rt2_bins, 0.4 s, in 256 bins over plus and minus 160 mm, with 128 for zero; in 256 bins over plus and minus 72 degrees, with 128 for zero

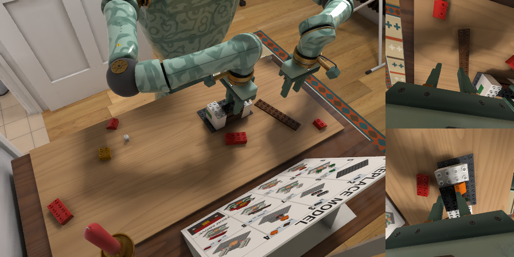R 488 -96 864, -1 1 -100, -100 -1 1, 30. L 528 94 872, 0 0 -100, 0 -100 0, 39. Base. Camera 869 -448 1470, -50 28 -82, 48 88 0

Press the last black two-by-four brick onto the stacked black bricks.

0 128 128 117 128 128 128 255 128 128 128 128 128 128 164 128 128 128
